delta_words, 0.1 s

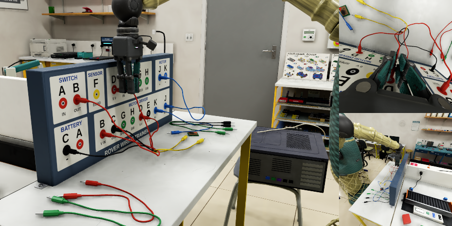R -119 166 934, 0 100 -1, -46 0 -89, 12. Camera 1233, 0 25 97, 100 -1 0

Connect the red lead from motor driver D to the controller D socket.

R left 7 away 4 tipaway 0 close 12
